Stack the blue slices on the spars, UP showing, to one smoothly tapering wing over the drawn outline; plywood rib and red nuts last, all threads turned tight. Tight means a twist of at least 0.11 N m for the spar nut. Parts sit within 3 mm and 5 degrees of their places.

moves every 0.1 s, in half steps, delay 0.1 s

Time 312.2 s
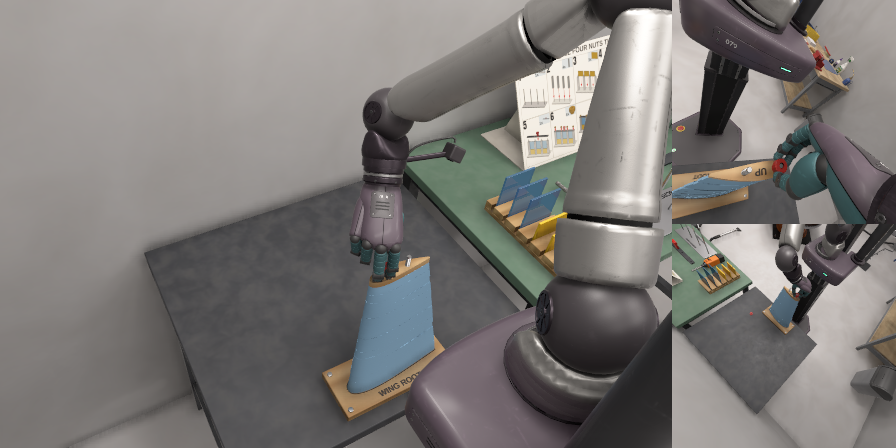C545 R525672393500600500466501406012t512531624i525557626m506558624r490541557l479540552e583558391

R501498498500622500500t504519494i497491496m500494497r500501498l500501499
R501498498500620500500t505521493i497490496m500493497l500501499
R501500498500620500500r500501499
R501500498499620502500r499502499
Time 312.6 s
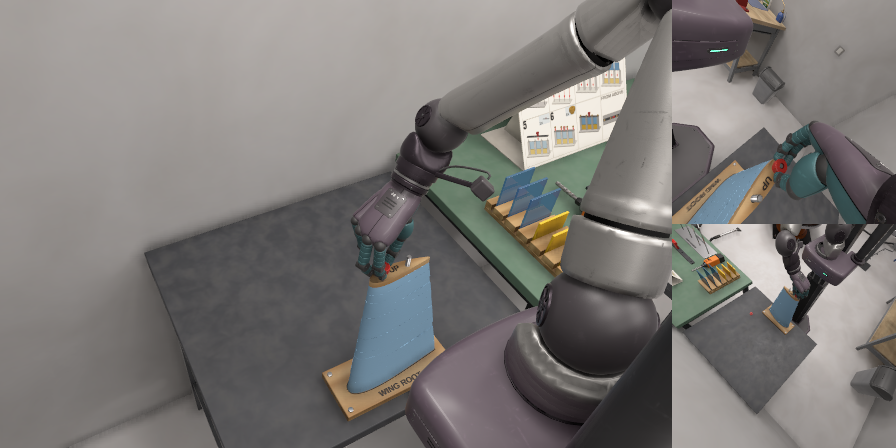C545 R525672393501600500417501444012t512531624i525557626m506559624r490542556l478541551e591551380

R501498498499620502500
R501498498500620500500
R501500496500620500500
R501500496500620500500
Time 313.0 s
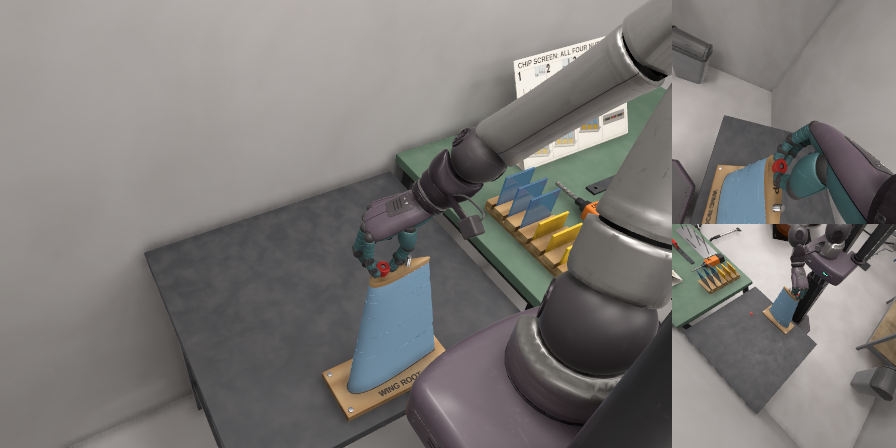C545 R525672393500600499401500511012t512531624i525557625m506558624r490543556l478542551e597548370

R503500497500620500500
R503500497500620500500
R501498496500620500500
R499498497502620501500
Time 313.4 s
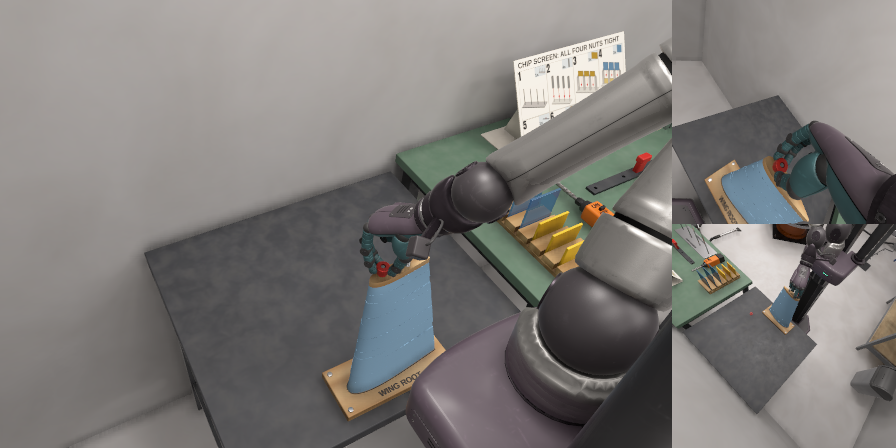C545 R526672393500600498431501573011t512533624i525559626m507560625r490543556l478542551e611559381

R499500497502620501500
R499498497502620501500
R499498497500620500500
R499498497500622500500
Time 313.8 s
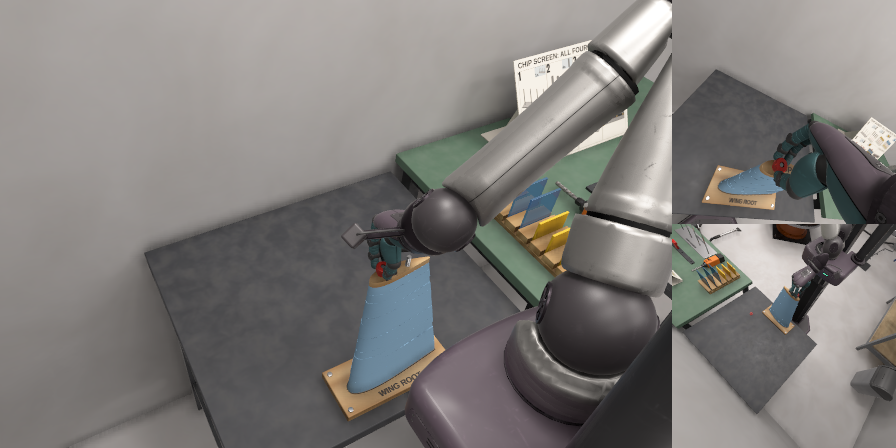C545 R526672393498600499495501600012t513533624i525559626m507560625r490543556l478542551e589559391

R499498497501622498500
R499498497501620498500
R499498497500620500500
R499498497500620500500
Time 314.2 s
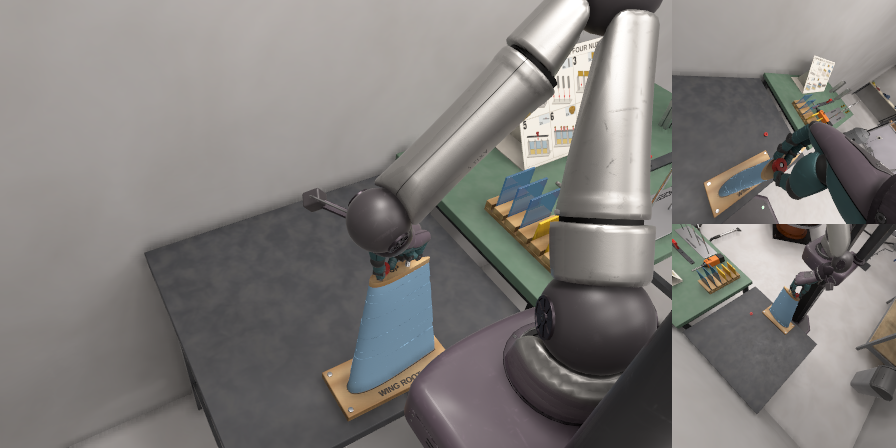C545 R526672393498600501561501579012t513533624i525559626m507560625r490543556l478542551e571561396

R499498497500620500500
R499500497500620500500
R501500498499620502500
R501500498499622502500
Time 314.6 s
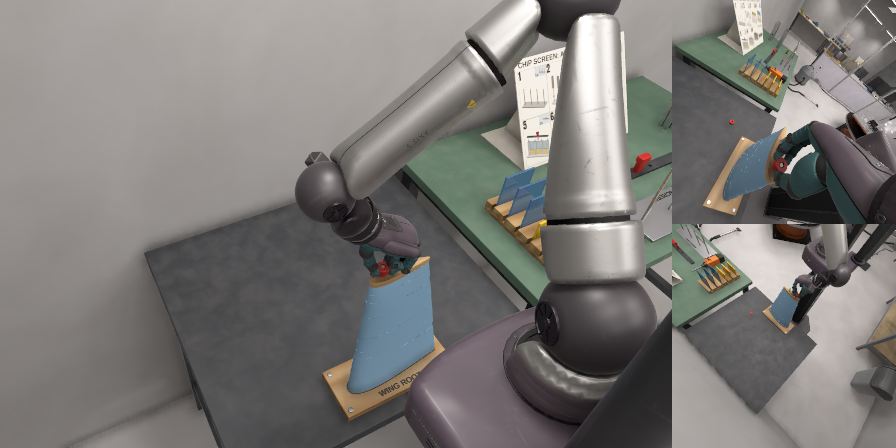C545 R525672393499600502598501521012t513533624i525559626m507560625r490543556l478542551e565565399

R501498498499622502500
R501498498498620499500
R501498498497620501500
R501500498499620502500t504519493
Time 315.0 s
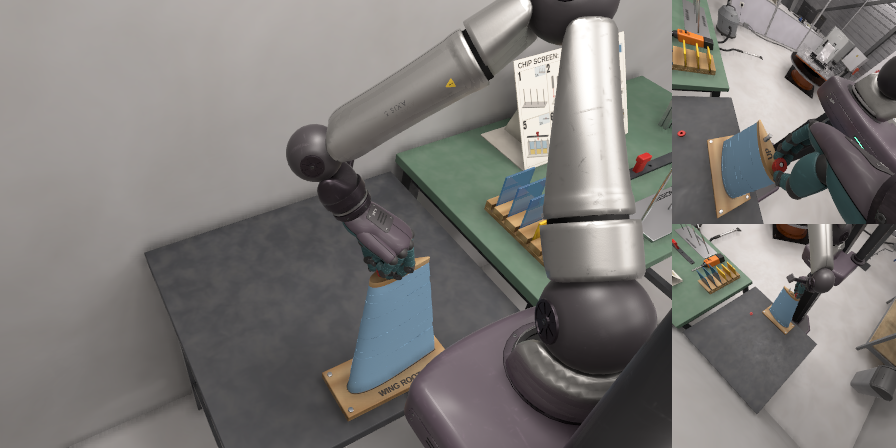C545 R525672393501600502583501444012t513533624i525559626m507560625r490543556l478542551e568567401

R501498498499620502500t503513496i497491497m499494498
R501498498500620500500
R501500498500620500500
R501500498500622500500
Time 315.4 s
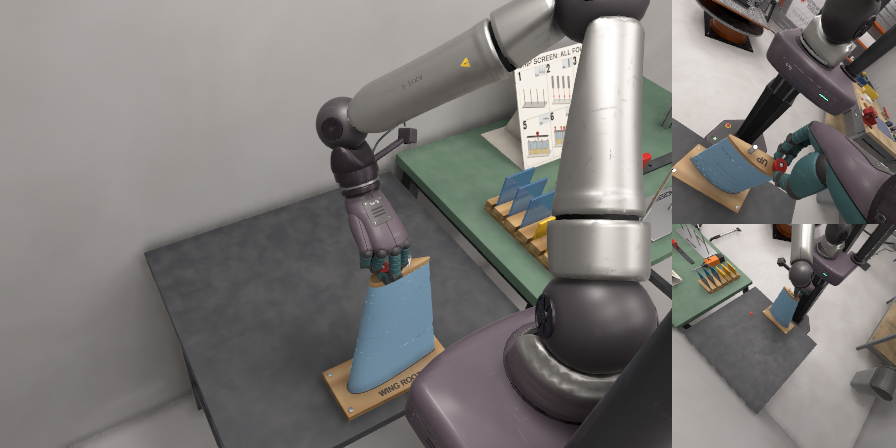C545 R525672393502600502527501404012t514532624i524559626m506559625r490543556l478542551e577566400

R501500498499622502500
R502498501499622502500t503516495m500495497
R502498501499620502500t503518494i498490496m500494497
R501498498500620500500t504520493i497489495m500493496
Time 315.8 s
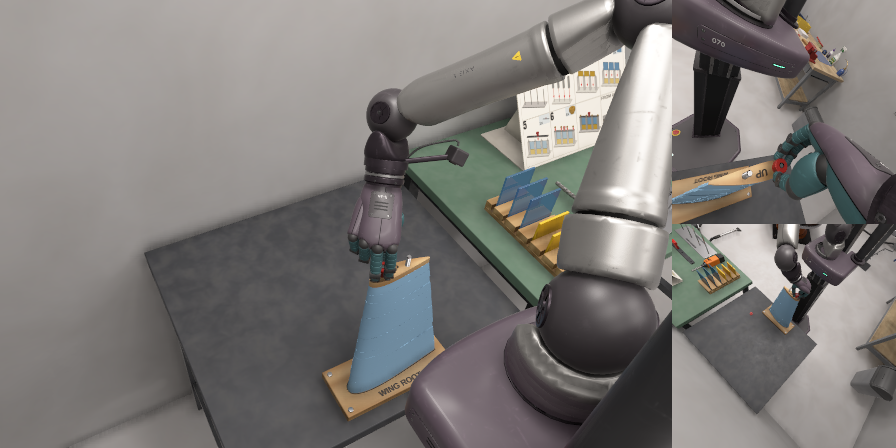C545 R525672393503600500466501406012t513532624i524559626m506559625r490543556l478542551e598569399

R501498498500620500500t504520493
R501498498500620500500i497489496
R501498498500622500500t504517494i498490496m500494497
R501498498500622500500i498490497
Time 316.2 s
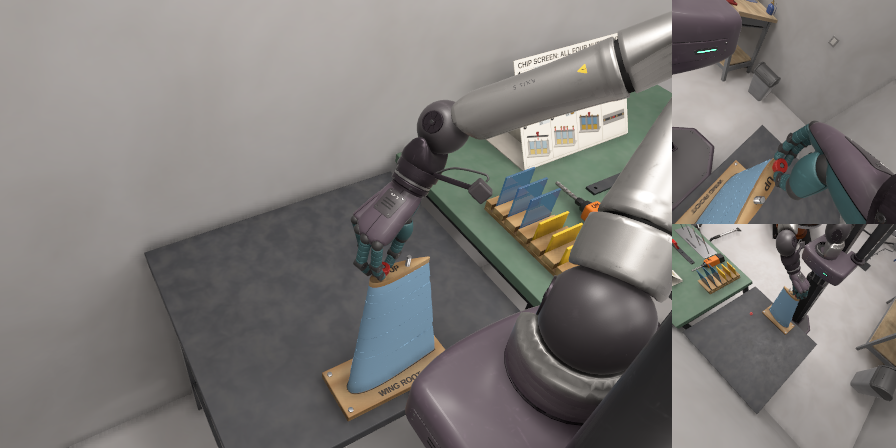C545 R525672393503600498413502450012t513532624i524559625m506559624r490543556l478542551e613568389

R501498498499622502500t504519493i498489496m500493497
R501498498499620502500t504520493i497488496m500492497
R501498498501600503500
R501498498502570501500
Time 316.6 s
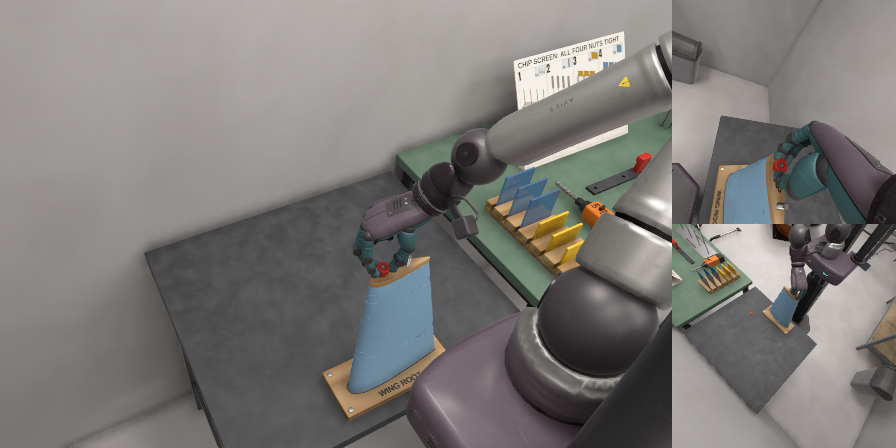C545 R525672393501600496401502517012t512532624i524559626m506559624r490543556l478542551e610556376

R501498498502538501500
hold
R501498498500506500500t505518494i498490496m500493497
Rt505520493i498488495m500492496
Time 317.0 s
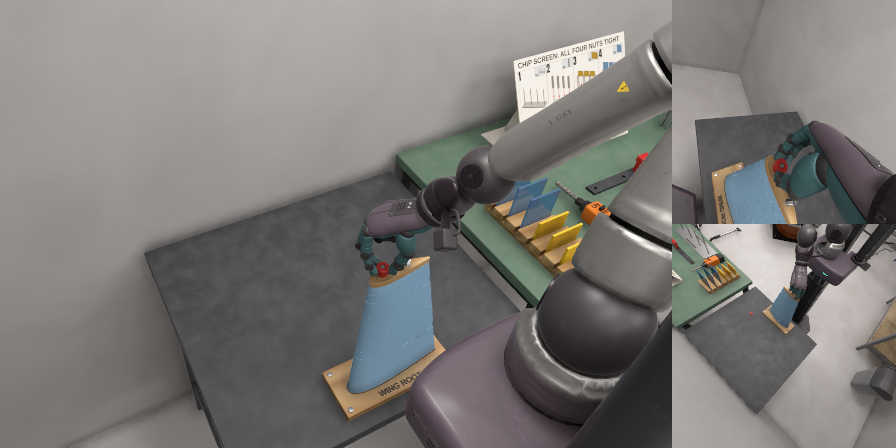C545 R525672393500600496406501533012t512532624i524559626m506559625r490543556l478542551e604551372

Rt504514496i498491497m500495498
Ri498492497
Rt503510497i499494498m500496498
R501498498504496499500t501503499i500498499m500499499
R501498498507484498500t500499500i500501500m500501500
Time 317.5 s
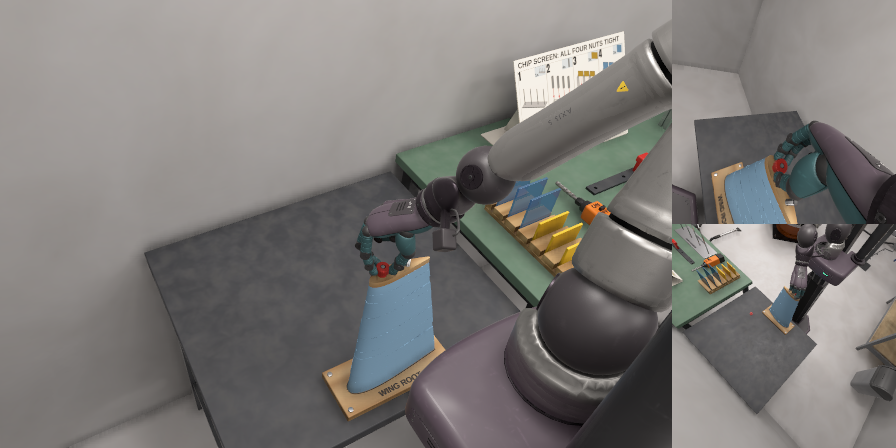C545 R525672393500600497406501533013t512531624i525559626m506560624r490543556l478542551e604551372

R499498496506452500500t500497500i500503500m500503500e568554538
R501498498504418501500t500495500i500506500m500505500
R503498503502390501500t502493500i499510500m500509500r500499502l500499501
R506498508500376500500t503493500r500498506l501498505
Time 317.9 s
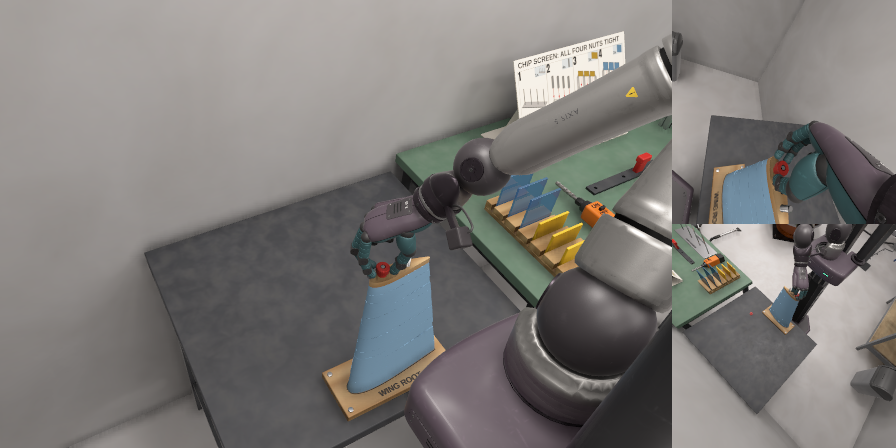C545 R525672393501600500400501495024t513526624i525565626m506565625r490543556l478541551e619565381

R503500505500368500500t502498500m500504501r500498504l500499504
R499500502498366499500i500501500r500498507l501498504
R499500497498364499500l501498503
R499500497498362499500t500501500r500499505l501499503
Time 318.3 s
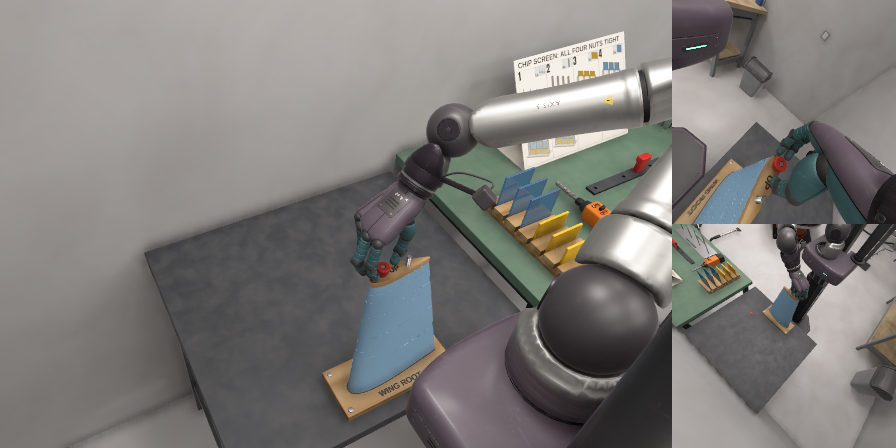C545 R526672394500600501431501427031t515523624i524569626m506569625r490540563l479539557e622590400

R499498496498362499500
R499498496498362499500
R500498494499364497500l500500501
R500498494499364497500
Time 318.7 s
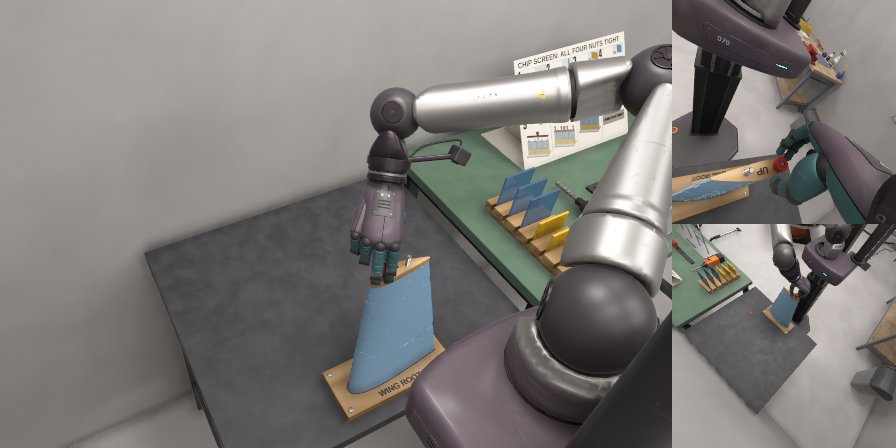C545 R526672394500600500504500400031t515524624i524569626m506569625r490540566l479539558e605598413

R500498494501362498500
R500498494501362498500e384490524
R500498494501362498500e383450503
R499498496501364498500e385410478
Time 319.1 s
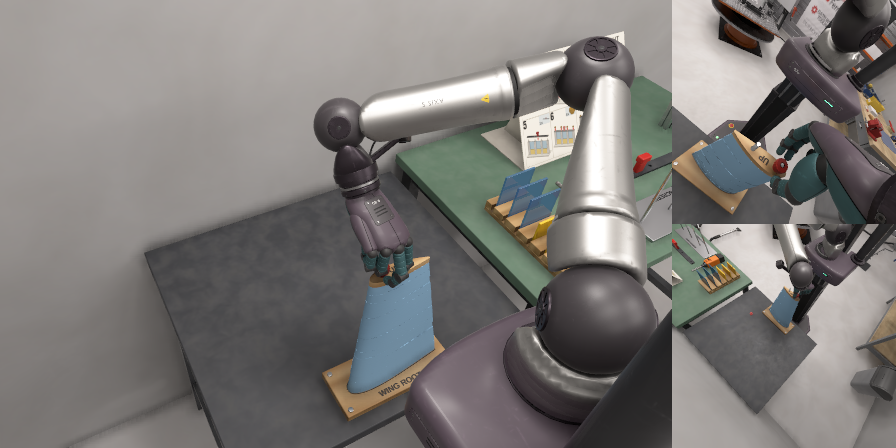C545 R525672393500600500580500441031t515524624i524569626m506569625r490540566l478538559e587597418

R499498496501364498500e395390460
R501498498501364498500e413394450
R501498498501364498500e443418456
R503498499498364499500
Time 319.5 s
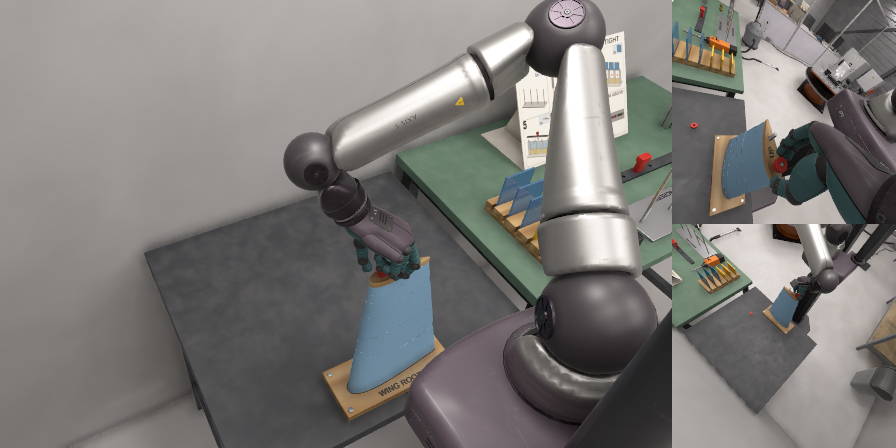C545 R525672393500600500600500506031t515524624i524569626m506569625r490540566l478538559e572580411

R503498499498364499500
R503498499500364500500
R503498499500364500500e547478484
R503498499502364501500
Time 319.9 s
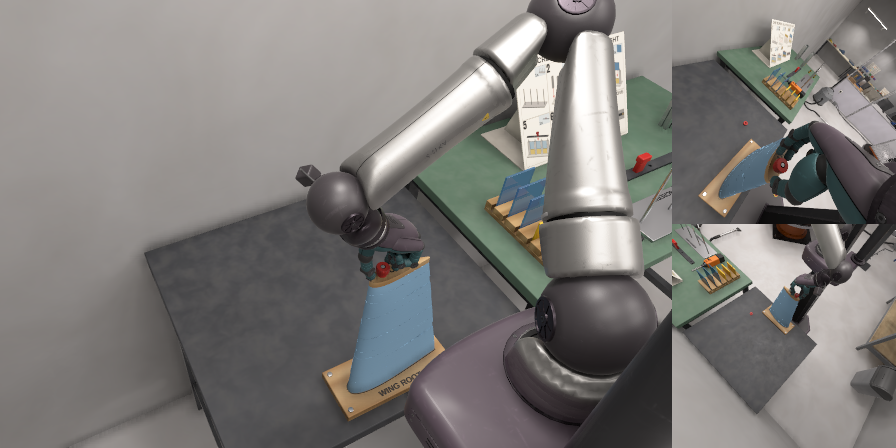C545 R525672393500600499566500575031t515524624i524569626m506569625r490540566l478538559e574575408

R503498499500364500500e606486481
R503498499500364500500
R503498499500366500500e667504461
R505498497501368503500
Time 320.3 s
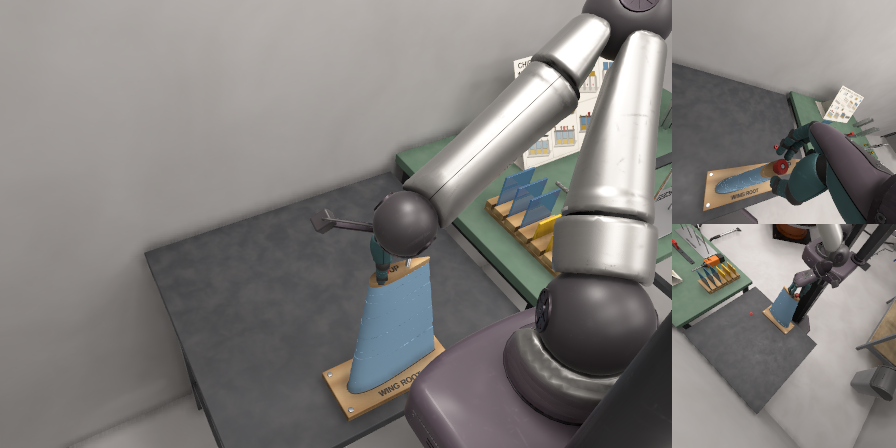C545 R525672393502600499493501600031t515524624i524569626m506569625r490540566l478538559e594573404

R505496497501394503500
R503496499501428503500e615520454
R501496498501464503500
hold
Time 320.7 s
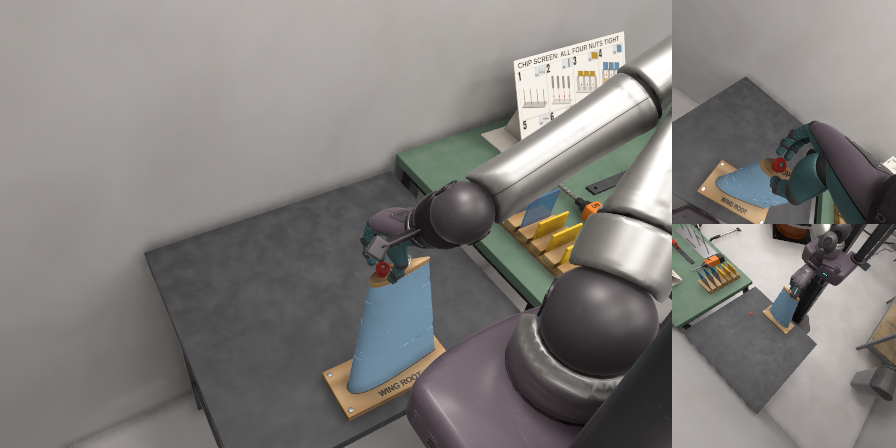C545 R526672393501600500446500584031t515524624i524569626m506569625r490540566l478538559e615576396

R500500500
R500500500499500502500
hold
hold
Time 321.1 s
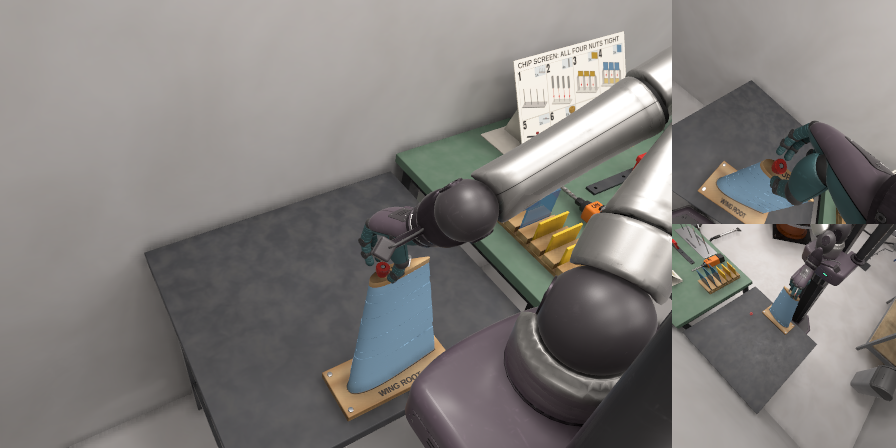C545 R525672393500600500444500583031t515524624i524569626m506569625r490540566l478538559e616576395

Rt500504501i500494500m500495500
R501500498
Rt500505500i500494500m500495500
Rt500506500i500494500m500494500
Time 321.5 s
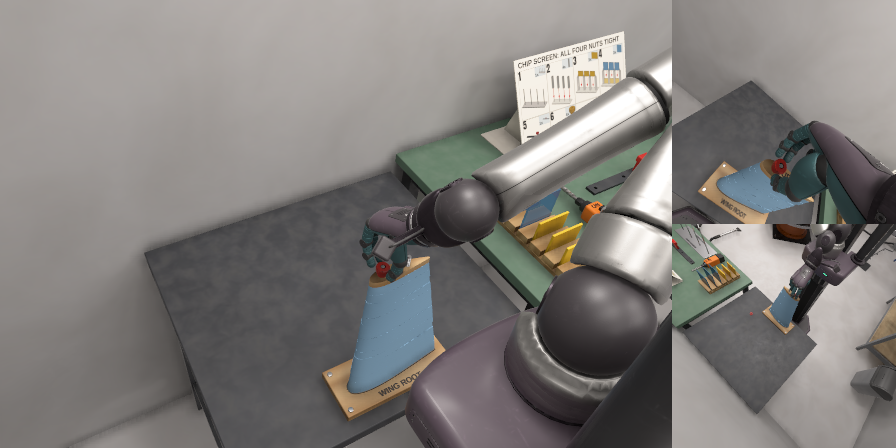C545 R525672393500600500444500583020t515528625i524563626m506564626r490540566l478538559e616577395

Rt500506500i500494500m500495500
Rt500502500i500494500m500494500
Rt500503499i499497499m500498499
Rt501511496i499494497m500495497r500501499l501501499
R501500498500514500500t502520493i498491496m500492495r500500497l501501498
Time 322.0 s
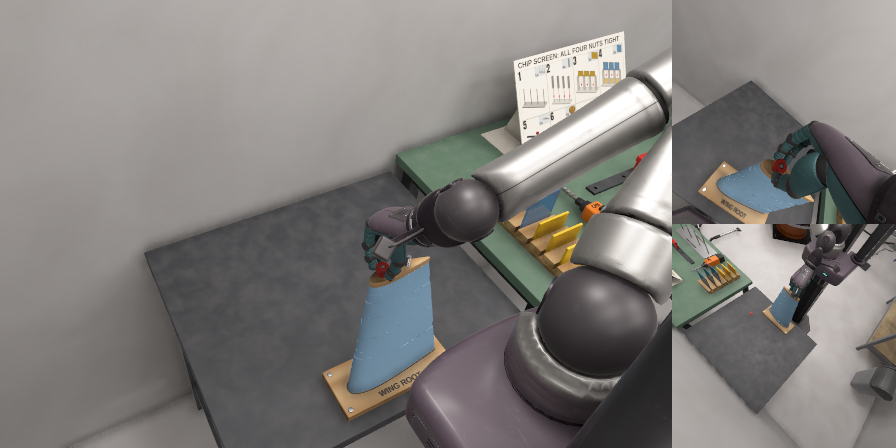C545 R525672393500600500444500583015t515529625i524559626m506560626r490540566l478538559e616577395

R501500498498550499500t502524492i498489496m500490495l501501497
R501500498500584500500t502522492r500500497
R500500500500608500500r500500497l501500498
R500498500502616501500r500500497l500500498
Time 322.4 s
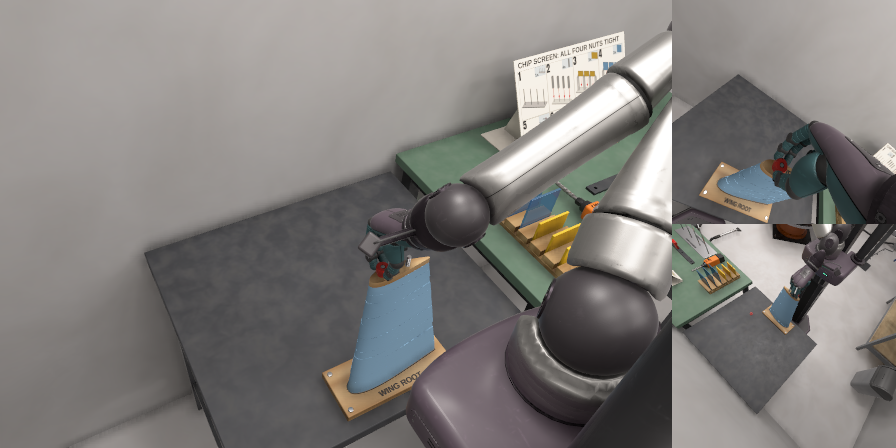C545 R525672393500600499472501596012t514532624i524558625m507559625r490540563l479540556e600574402

R500498500501618498500r500500497l500500498
R501498498501618498500
R501498498501620498500r500501497l500501498
R501498498501620498500
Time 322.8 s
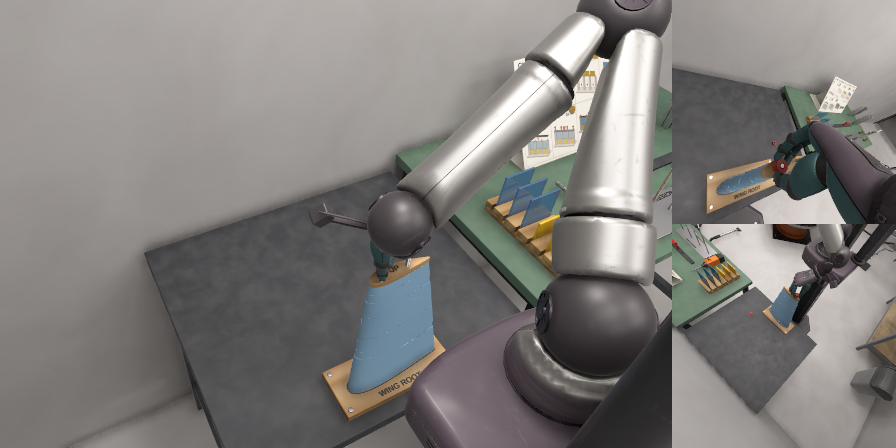C545 R525672393499600499538501592012t512532624i524558625m507560625r490540560l479540554e578573406

R501500498501620498500
R501500498498618499500r500501498l500501498
R501500498498618499500
R503498499500620500500
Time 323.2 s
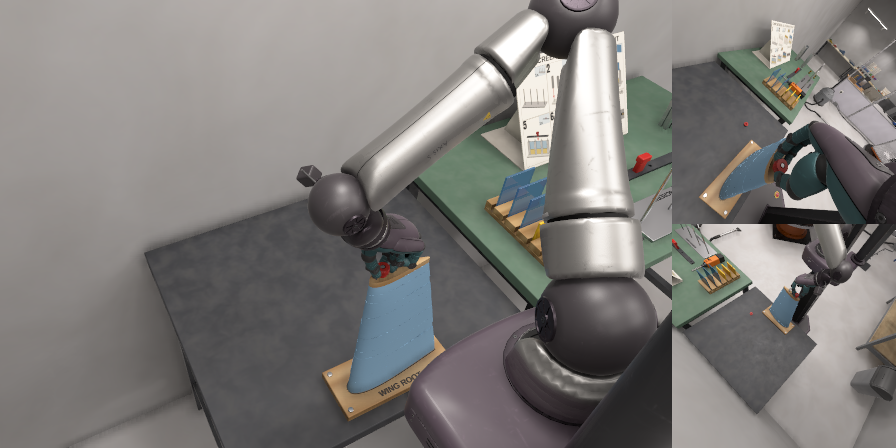C545 R525672393500600500588500547012t512532624i524558625m507560625r490541557l478541552e570575407

R501498498500620500500
R501498498500620500500r500502499
R501500498497618501500
R501500498497618501500
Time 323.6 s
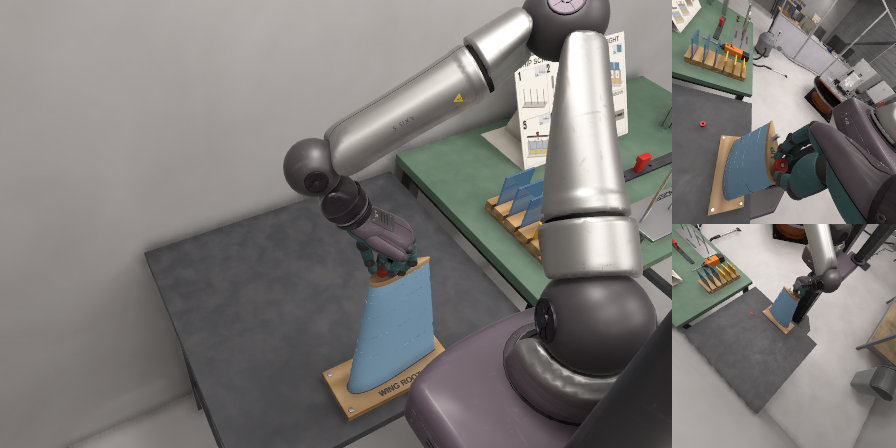C545 R525672393500600501596500471012t513533624i525558625m507560625r490543556l478541551e572576408

R501500498499618502500
R503498499500618500500
R501498498500618500500
R501498498500618500500
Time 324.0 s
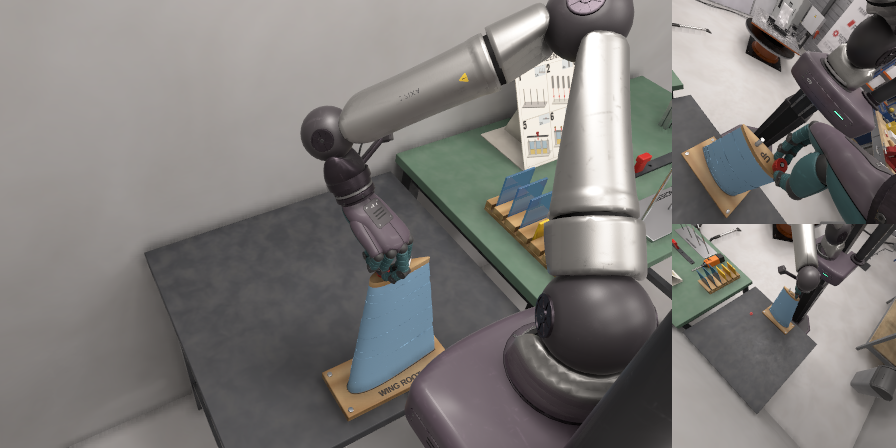C545 R525672393500600500562500422012t513532624i525558625m507560625r490543556l478541551e581575407

R501498498500618500500
R501498498500618500500
R500500500500618500500
R500500500500618500500
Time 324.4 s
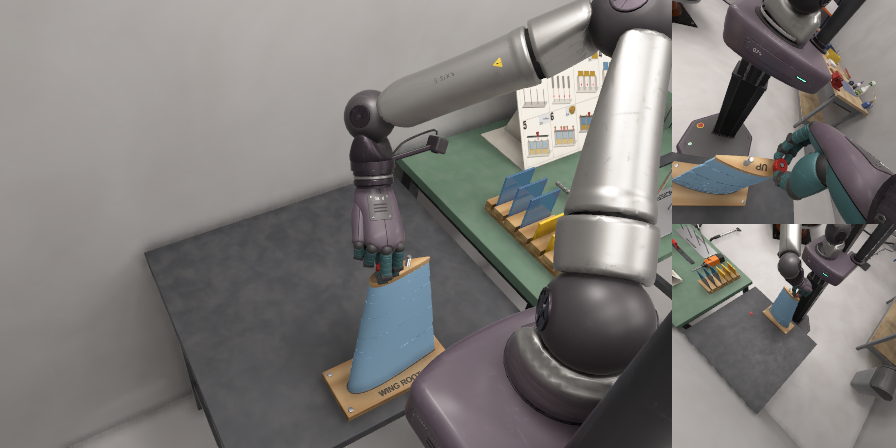C545 R525672393502600500489500401012t513532624i525558625m507560625r490543556l478541551e593571402

R500498500502618501500
R502498501501618503500
R500498500501618503500
R500500500500618500500
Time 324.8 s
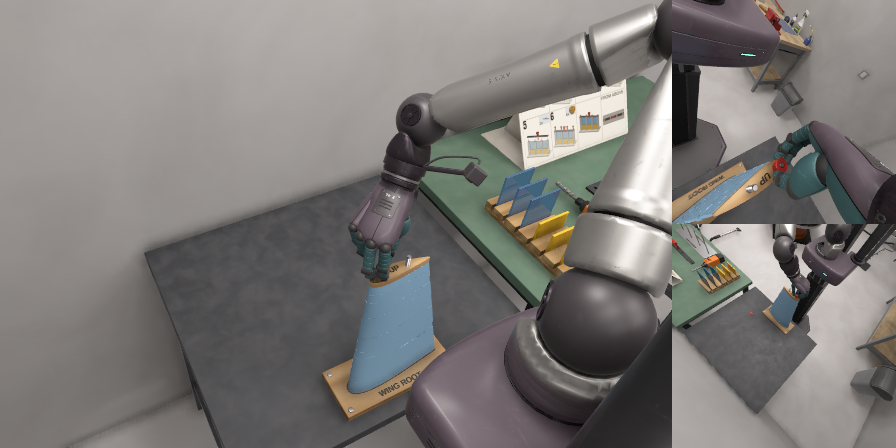C545 R525672393501600499428501430012t513533624i525559625m507560625r490543556l478541551e610570394

R501498498500616500500
R500498500500616500500
R500500500500618500500
R501500498500618500500
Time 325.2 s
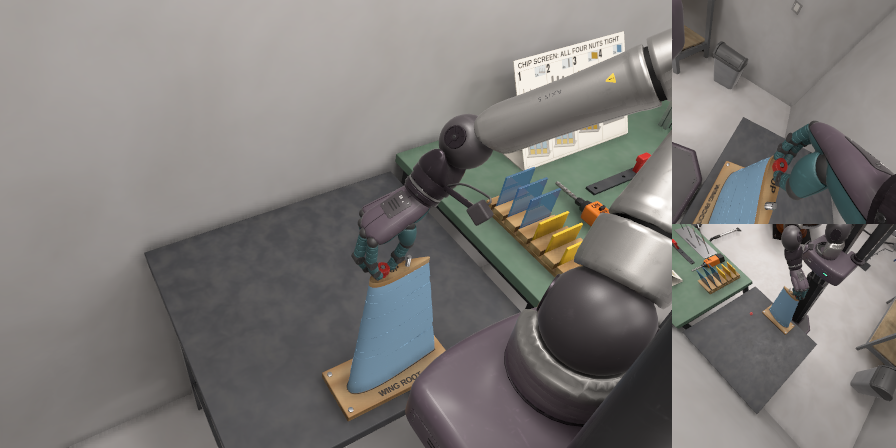C545 R526672393502600498402501482012t513532624i525559625m507560625r490543556l478541551e614562381

R501500498502618501500
R501498498502596501500
R500498500502566501500
R500498500501536503500
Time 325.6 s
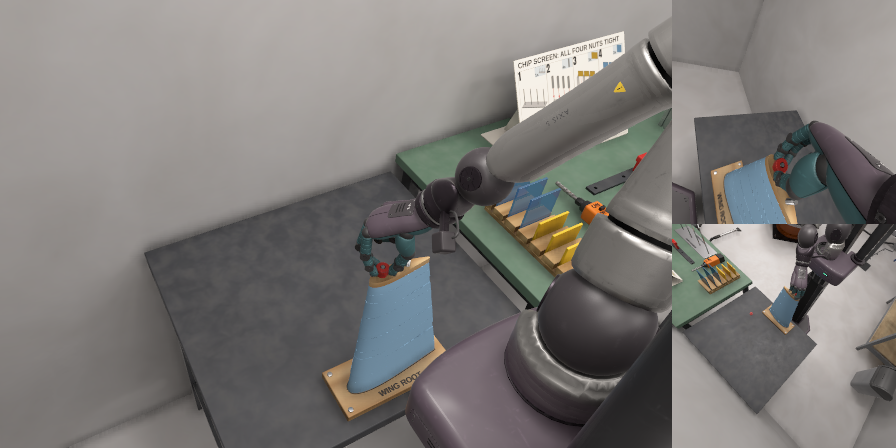C545 R525673393501600498410502544012t513532624i525558625m507560625r490543556l478541551e595546367

R502498501
hold
hold
hold
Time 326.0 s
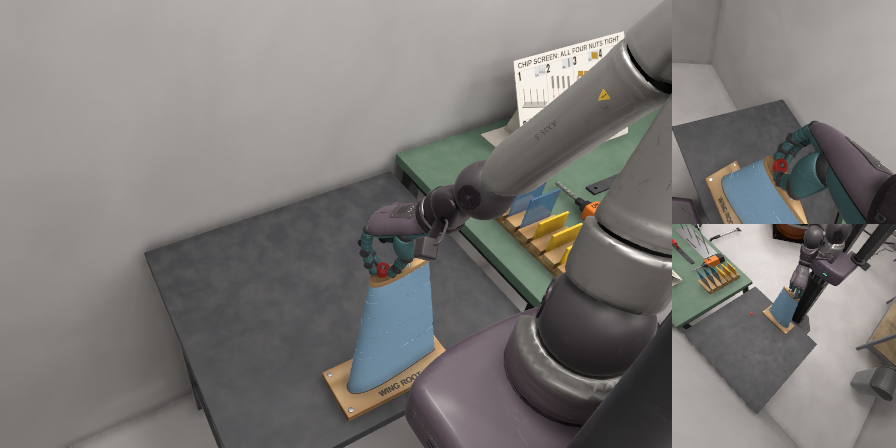C545 R525673393499600498415500553012t513532624i525558625m507560625r490543556l478541551e591544364

R500498500501496498500t503514496i498493498m499493498
R500498500503488497500t501503499i500498499m500498499
R501500498503464497500t500498500i500501500m500501500
R501500498501436498500t500497500i500504500m501504500
R503500499500414500500t500494500i501509500m500507500r500499501l500500501
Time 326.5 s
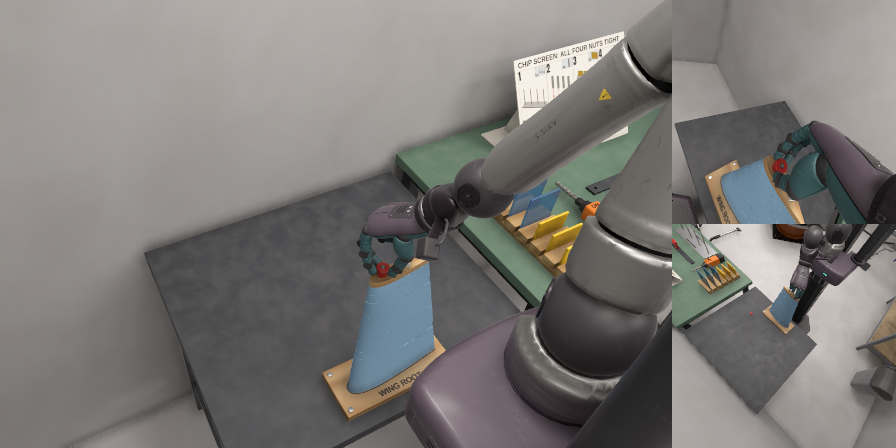C545 R525673393501600500410501543015t513530624i525559625m506561625r490543556l478541551e598548369

R503498503499402502500t501493500i499510500m500509500r500498504l500499503e678650604
R504496506501396503500t502495500m500506500l501497504
R503496503499386502500t502499500r500498506l501498505
R502498501499374502500r500500504
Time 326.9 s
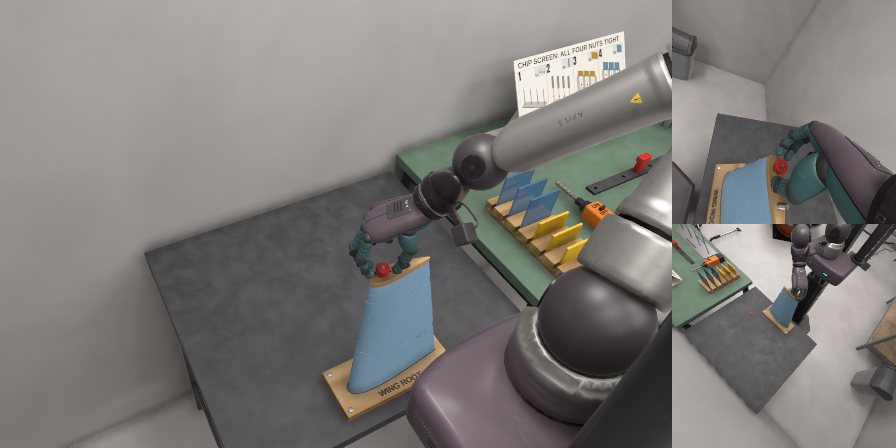C545 R526672393501600500402501479031t515523624i524569625m507570625r490541560l479539555e624574386

R500500500498366499500m500499500r500500504
R498500499498362499500r500500502l500500502
R497500497498360499500r500500502
R497500495498360499500r500500502l500500502
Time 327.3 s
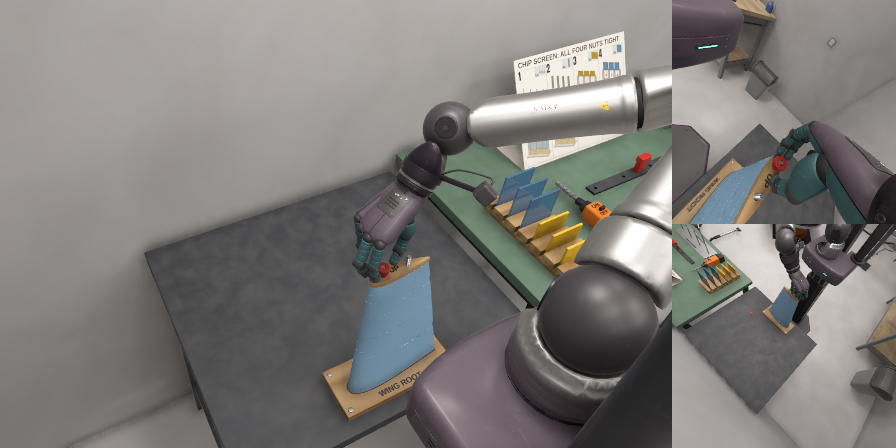C545 R526672394500600501445500416030t515524624i524570625m507569625r490541564l478539558e621596404

R498498493499360497500
R500498494499360497500r500499501l501500501
R501498492499360497500
R500498494499360497500
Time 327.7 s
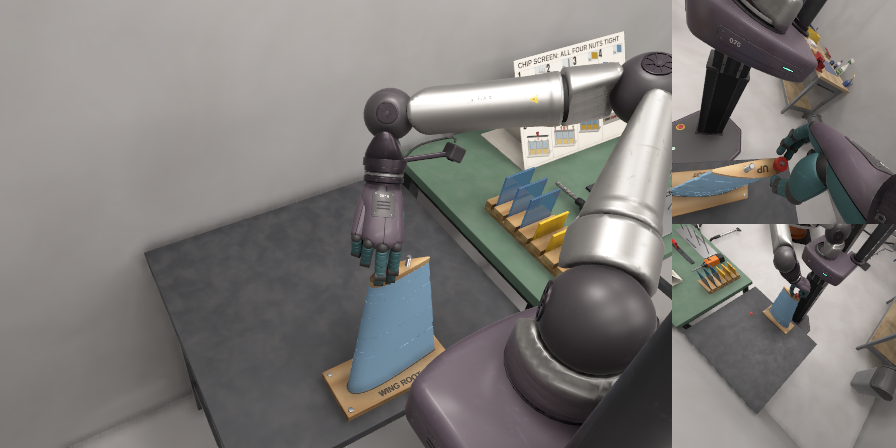C545 R526672394499600500513500401030t515524624i524570625m507569625r490540566l479539559e601602416

R500498494501360496500e372474522
R500498494501360498500e373420495
R499498496503360499500e379386472
R501498496501360498500e395380456
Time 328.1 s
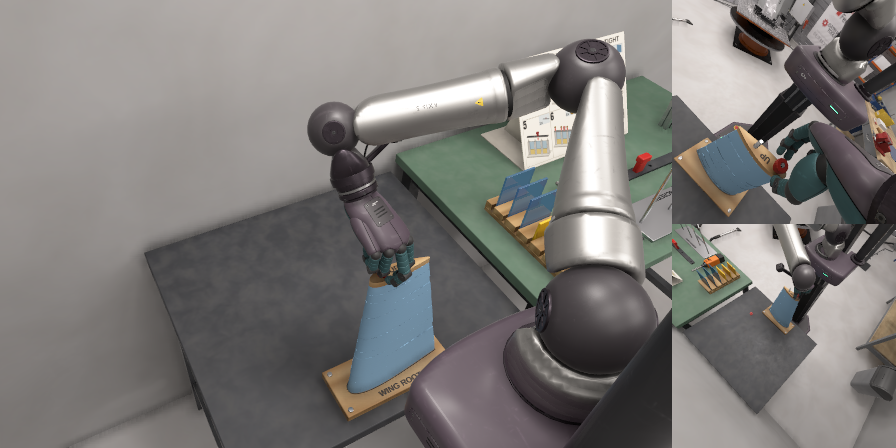C545 R525673393500600500587500450030t515524624i524570625m507569625r490540566l479539559e581593417

R501498496501360498500e414394448
R503496499501360498500
R503496499500360500500
R503498499500360500500
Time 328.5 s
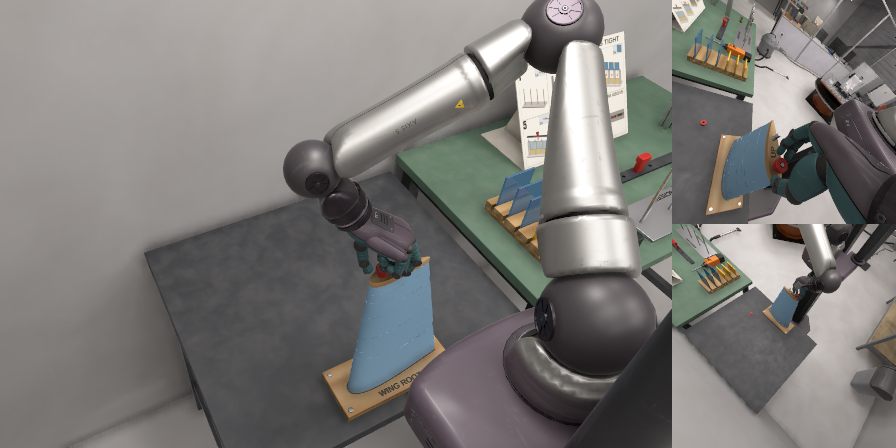C545 R525672393500600500596500529030t515524624i524570625m507569625r490540566l479539559e571579410

R503498499500360500500
R501498498500362500500
R503498499500362500500e580478481
R503498499500362500500
